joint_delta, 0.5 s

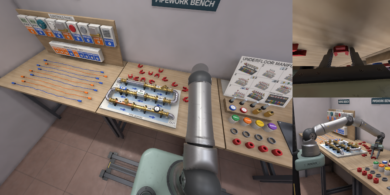R joints -8 71 -23 55 -1 89 143, 602 -105 17, -56 -32 -77, 50 -87 0, 46. Torso joints 526. Base. Camera 3 170 708, 57 16 -81, 27 -96 0

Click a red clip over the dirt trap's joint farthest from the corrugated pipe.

R498477499513500506493483
